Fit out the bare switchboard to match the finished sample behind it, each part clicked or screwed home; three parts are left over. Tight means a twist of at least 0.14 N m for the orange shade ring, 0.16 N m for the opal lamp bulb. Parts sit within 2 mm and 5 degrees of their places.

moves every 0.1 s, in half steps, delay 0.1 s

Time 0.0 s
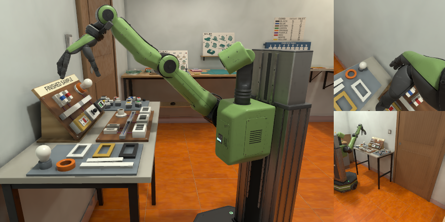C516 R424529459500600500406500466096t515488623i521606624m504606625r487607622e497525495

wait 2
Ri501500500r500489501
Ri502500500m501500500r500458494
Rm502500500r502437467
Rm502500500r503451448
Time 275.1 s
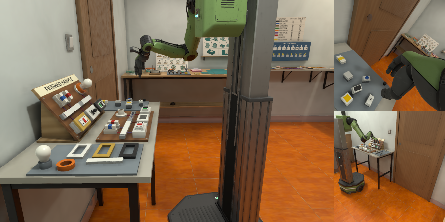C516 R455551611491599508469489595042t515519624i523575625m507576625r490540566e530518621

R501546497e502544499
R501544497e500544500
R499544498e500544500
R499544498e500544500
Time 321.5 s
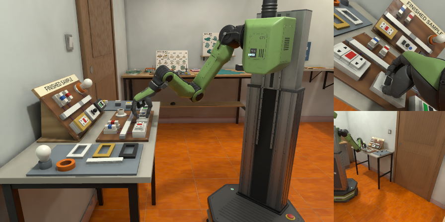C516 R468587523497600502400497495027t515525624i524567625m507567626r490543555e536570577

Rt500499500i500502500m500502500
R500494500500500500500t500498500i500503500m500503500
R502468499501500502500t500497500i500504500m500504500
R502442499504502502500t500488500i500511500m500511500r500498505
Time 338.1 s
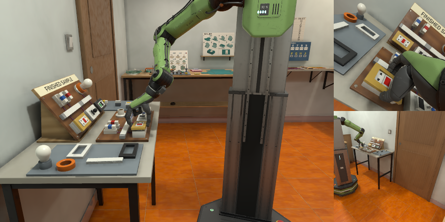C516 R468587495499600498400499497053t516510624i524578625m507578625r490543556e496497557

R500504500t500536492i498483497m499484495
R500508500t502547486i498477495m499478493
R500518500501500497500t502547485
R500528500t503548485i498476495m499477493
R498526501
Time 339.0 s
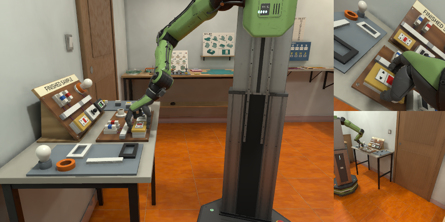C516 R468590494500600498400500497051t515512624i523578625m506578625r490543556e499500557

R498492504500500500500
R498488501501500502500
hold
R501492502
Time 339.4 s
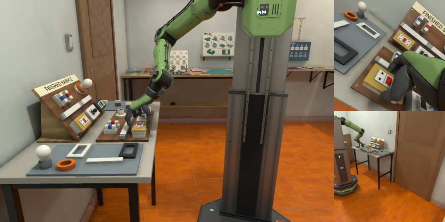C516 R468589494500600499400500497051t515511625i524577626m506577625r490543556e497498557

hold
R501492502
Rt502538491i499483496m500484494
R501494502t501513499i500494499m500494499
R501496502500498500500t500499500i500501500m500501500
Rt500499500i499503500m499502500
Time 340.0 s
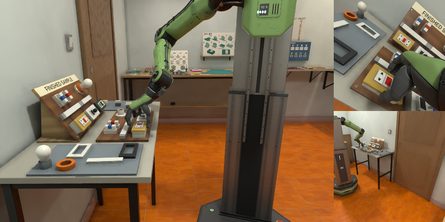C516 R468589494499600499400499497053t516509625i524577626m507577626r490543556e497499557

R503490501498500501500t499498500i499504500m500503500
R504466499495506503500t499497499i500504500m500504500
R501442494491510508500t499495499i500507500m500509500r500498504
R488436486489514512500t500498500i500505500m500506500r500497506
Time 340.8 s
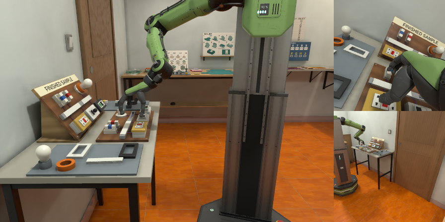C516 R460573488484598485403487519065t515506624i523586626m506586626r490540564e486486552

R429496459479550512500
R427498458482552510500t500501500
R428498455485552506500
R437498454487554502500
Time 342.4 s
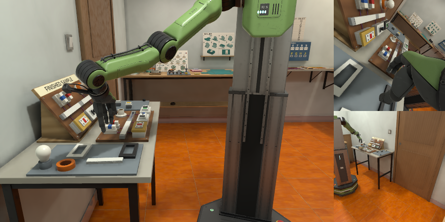C516 R446572452511599504501496600064t515507624i523586626m506586626r490540566e494507472

hold
R501500502
hold
B501500500
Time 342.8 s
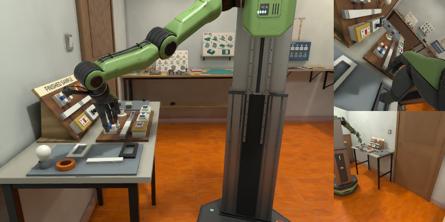C516 R448572452516599505503495600064t515507624i523586626m506586626r490540566e494504469

B510500500
B524500500
B538500501
B546500502
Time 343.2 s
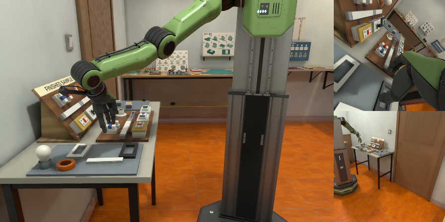C516 R446572447515599504504495600064t515507624i523586626m506586626r490540566e493504465

B546500502
B537500502
B521500501
hold
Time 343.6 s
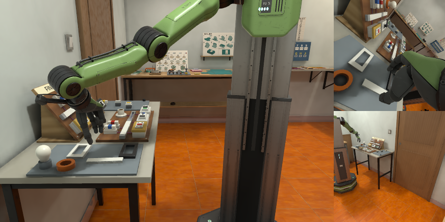C516 R440573428516599505503494600064t515507624i523586626m506586626r490540566e487504446

hold
hold
hold
hold
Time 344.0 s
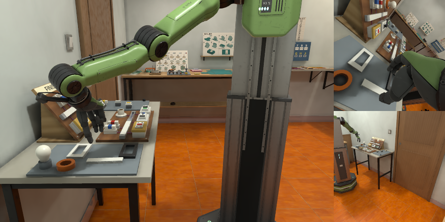C516 R441572429516599505503495600064t515507624i523586626m506586626r490540566e487504445

hold
hold
hold
hold
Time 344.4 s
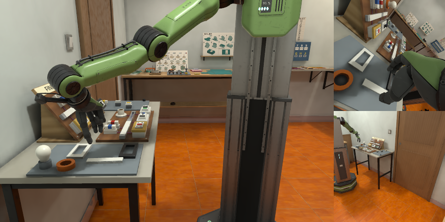C516 R441572429516599505503495600064t515507624i523586626m506586626r490540566e487504445

hold
R498500494498496501500t500509500i500493499m500491499
R500500493498494504500t500512500i500490499m500488499
R499500496t500512500i500489500m500488500
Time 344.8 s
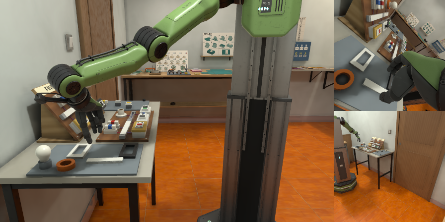C516 R440572428515599504501495600054t515512624i523582625m506581625r490540566e487504445

Rt500503500i500498500m500498500
R499500498500500500500t501517497i500491499m500493498r500500498
Rt500502500i500496500m500497500r500500501
Rt500505500i500497500m500496500r500500501
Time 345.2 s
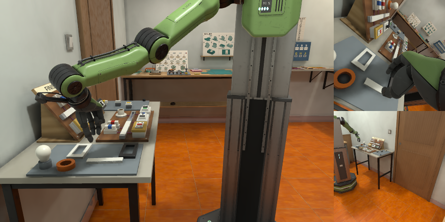C516 R440572427514599504501496600030t516527623i523572625m506571624r490540565e487505446

Rt501516495i499491498m500490497r500500498
R502498499t500497500i500500501m500501500r499500500
Ri501503501r500500501
R502500499t499488503i501505501m500506502
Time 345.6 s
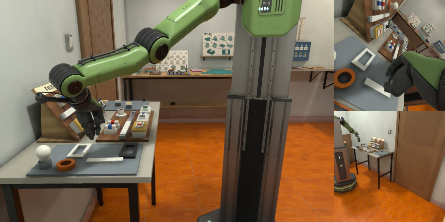C516 R440572427514599504501496600022t516530623i523568625m506568624r490540565e487505446

hold
hold
hold
R492508503498492511500
R490516507494484523500
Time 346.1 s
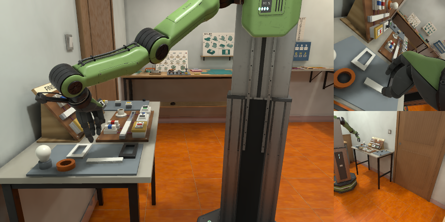C516 R440572427513599504500496600034t515522625i524571625m506571625r490540566e487505446

R511532512493480529500
R535544520491478530500
R542554519492486520500
R531562510496498505500
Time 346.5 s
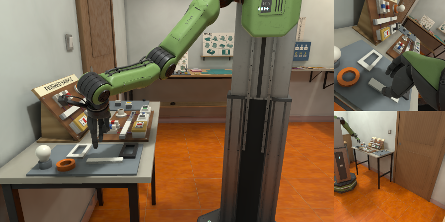C516 R443580431492600499485500599034t515522625i524571625m506571625r490540566e494521462

R516562501502508492500
R506554498505514487500
R503542498504512488500
R504530499502508492500
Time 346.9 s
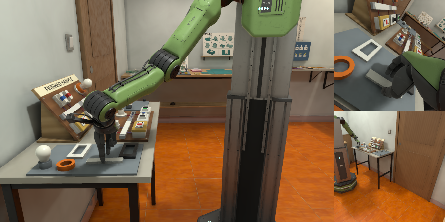C516 R446593431497600500492500600034t515522625i524571625m506571625r490540566e497522459

R504514502
R501504502
hold
hold
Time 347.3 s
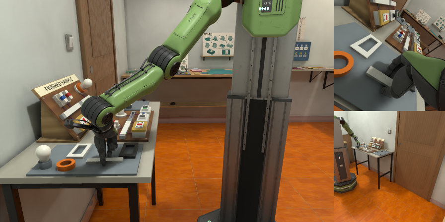C516 R447595431500600500494500600033t515523624i524571625m506571625r490540566e496519454

Rt500502500i500498500m500499500
Rt500510500i500490500m500490500
Rt501511498i499495499m500495499r500500499
Rt503530490i498486496m499488495r500500497
Rt505544479i497480492m499482491
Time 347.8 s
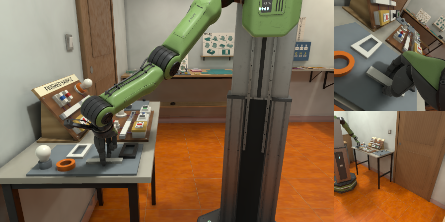C516 R447595431499600500494500600025t515525625i524565625m506565625r490540566e496519454

Rt505540480i498479492m499481491r500500497
Rt505538481r500500497
R491484501503500498500t505539481r500500497
R478456496504502495500t505539480m499482492r500500497
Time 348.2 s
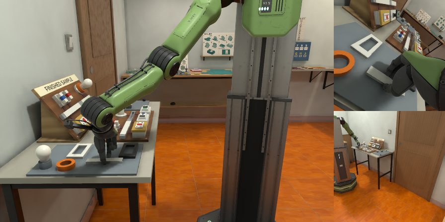C516 R447596431500600500494500600017t515531623i525563624m506564624r490540562e496520454

R469432490504504492500t505539481i496481493r500501497
R472422490505506489500t505537481i496482493m499482492r500501497
R469428487500496493500t505536482m499482492
R463442484494480502500t505535484i497482494m498483493r500501498
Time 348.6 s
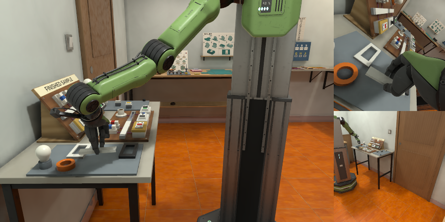C516 R441583430505600503497497600017t515532624i524564625m507564624r490541558e491513450

R464460486488468508500t505534484
R472478490488458511500t505533485i497483494r500501499
R483488490489452512500t505532486m500484493r500501499
R493492490492450510500t505531487i498484494m500485493
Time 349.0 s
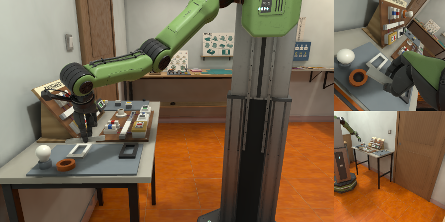C516 R434574426502600497475504597017t515532623i524564625m505564625r490542556e489515457

R503494491495448506500t504530487i498484494
R510496490497446507500
R519498489497444507500t503529488m500486494
R527500489501444504500t503531487m500485493
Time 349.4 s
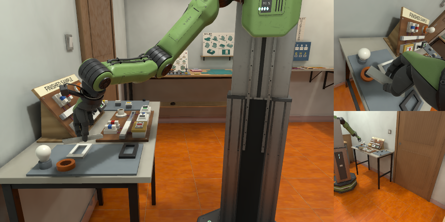C516 R434572424498600492439505579017t516531624i523564625m506564624r490543556e491521471

R535502491502444503500
R541502489502446503500
R539502490501452502500
R532500490503464501500
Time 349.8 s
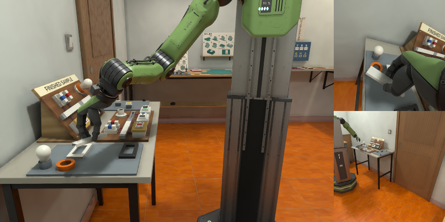C516 R441572422498600492412502547018t515531624i523564625m507564624r490543556e494525483

R520500494502478499500
R509502496500492500500
hold
hold
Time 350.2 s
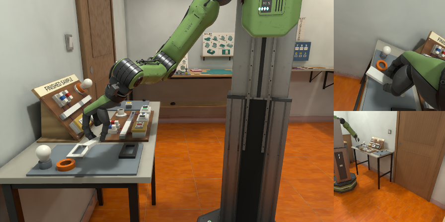C516 R445572421499600493405501530018t515531624i523564625m507564624r490543556e495526488

hold
B496500500
B487500501
B475500502
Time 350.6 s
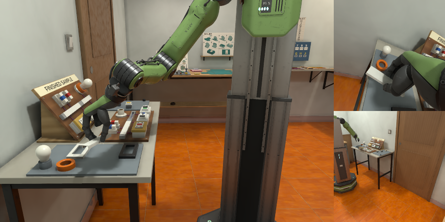C516 R446573422499600493405501530018t515531624i523564625m507564624r490543556e495526488

B463500502
B453500503
B446500504
B440500504
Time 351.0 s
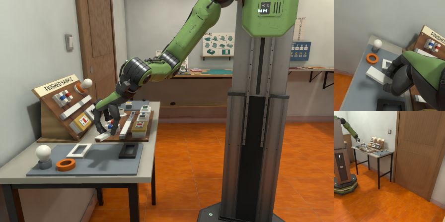C516 R451572437499600493404502529018t515531624i523564625m507564624r490543556e500526502

B436500505
B435500506
B436500505
B439500505
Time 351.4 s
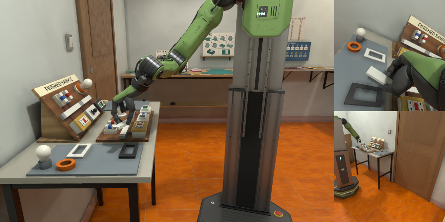C516 R460572462499600493404502528018t515531624i523564625m507564624r490543556e507526526

B445500505
B453500504
B463500503
B473500502
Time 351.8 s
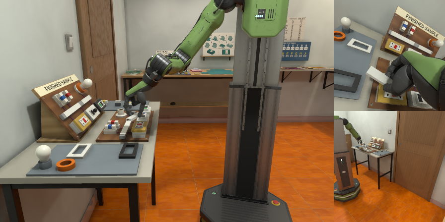C516 R467572483499600492404501527018t515531624i523564625m507564624r490543556e514526549

B485500501
B495500498
B500500488
B501500474
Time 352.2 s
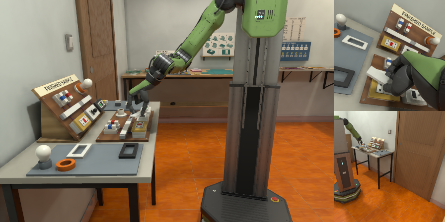C516 R469572488499600493404501527018t515531624i523564625m507564624r490543556e516526556

R499500503t503530487 B501500460
B500500448
B500500438
R501500502 B500500432
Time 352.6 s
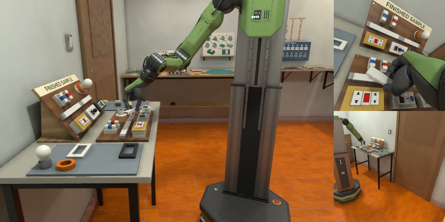C516 R460572508498600493408501539018t515531624i523564625m507564624r490543556e516526566

R500500500 B500500428
B500500427
B500500428
B500500433
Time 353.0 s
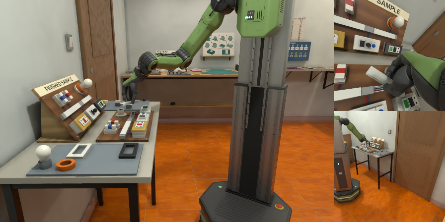C516 R452572542497600494419501558018t515531624i523564625m507564624r490543556e519526587

B500500440
B500500449
B500500461
B500500474
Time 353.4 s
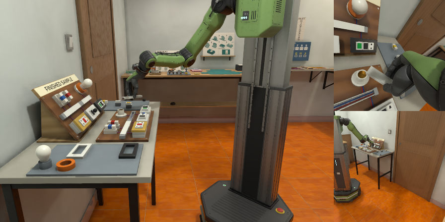C516 R452572570496600494430501572018t515531624i523564625m507564624r490543556e526526604

R501500497 B500500488
hold
R501498497
hold
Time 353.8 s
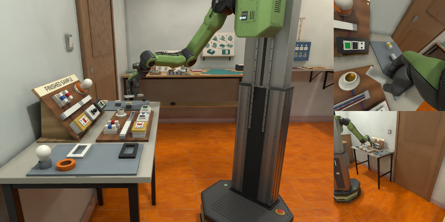C516 R452573575496600494433502574018t515531624i523564625m507564624r490543556e528526608

hold
hold
R499500481502484499500
R497500461501466497500
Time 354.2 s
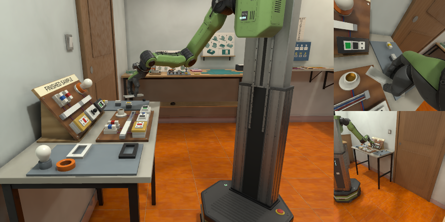C516 R452572575496600494431502573018t515531624i523564625m507564624r490543556e528526608

R499500445502452499500
R499498435504444499500
R501498434506440501500
R503502433507440503500
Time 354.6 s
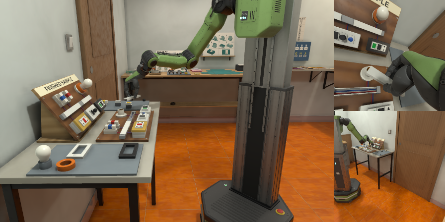C516 R452572562499600496409501543018t515531624i523564625m507564624r490543556e530528605

R503512437508444504500
R503524444506450505500
R502544464502466503500
R500562483498482501500
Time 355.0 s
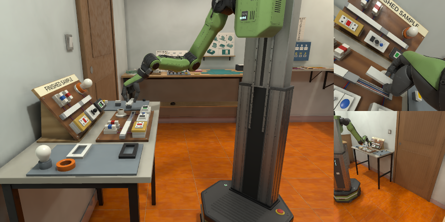C516 R452576550497600501400497504018t515531624i523564625m507564624r490543556e533531600

R501566494496492498500
R500558500
R501534502499498498500
hold
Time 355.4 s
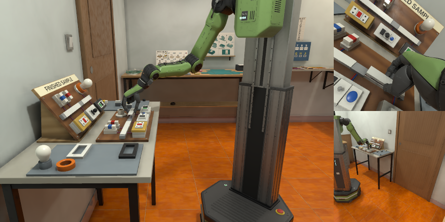C516 R452589549499600499400499498018t515531624i523564625m507564624r490543556e535533597

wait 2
R500500500
hold
R500500500500502500500
R498502501
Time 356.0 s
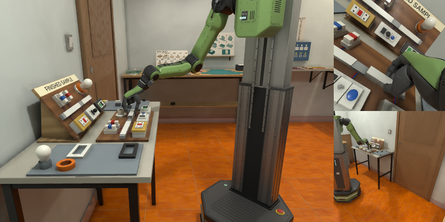C516 R452589549499600499400498498018t515531624i523564625m507564624r490543556e535533597

R498504501500502500500
R500506500
R500508500t503531487i499484494m498484492
R500508500500500500500
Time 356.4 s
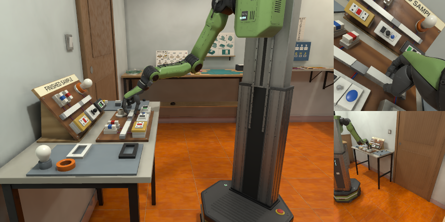C516 R452591549499600499400499499017t515531624i523564625m507564624r490543556e535533596

R502508499
R502508499
R500510500
R500504500500500500500
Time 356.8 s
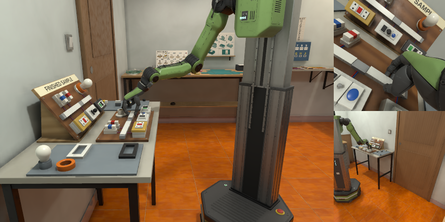C516 R452592549499600498400499499017t515531624i524563625m505563624r490543556e535533596

hold
Ri497485494m500485493
R500500500
R500504500
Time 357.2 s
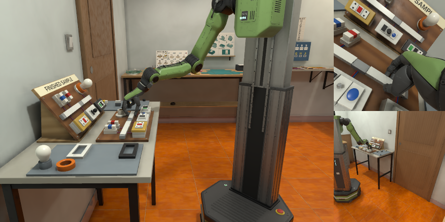C516 R452592549499600498400499499017t515531624i524563625m506563624r490543556e535533596

R500512500499500498500
R500518500t504533486i498484494
R500524500
R501528502t504534485m500484493
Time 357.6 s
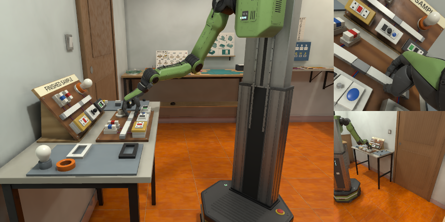C516 R452593549499600498400499499017t514531624i524563624m506563623r490543556e535533595

Rt505536483m500486494
R499520503
R501510502
R501502502
